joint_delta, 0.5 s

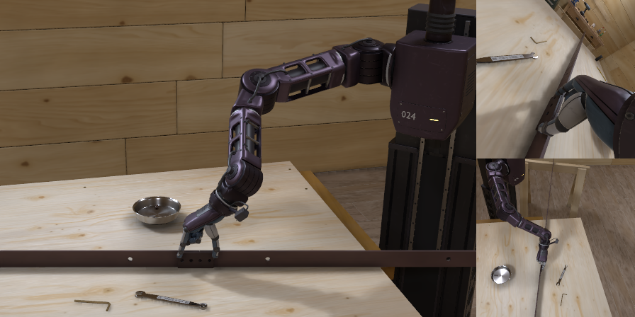R joints 84 38 -114 68 55 -68 104, 600 -323 42, -3 -2 -100, 53 -85 0, 43, tips 14 3 105, 13 80 106, 5 37 57, -9 34 51, -18 34 46. Torso joints 670. Camera 1873 494 886, -80 -46 -38, -50 87 2

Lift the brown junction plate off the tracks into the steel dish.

R497499500498498502502496t499503500i500498500m500500500r500500500l500500500
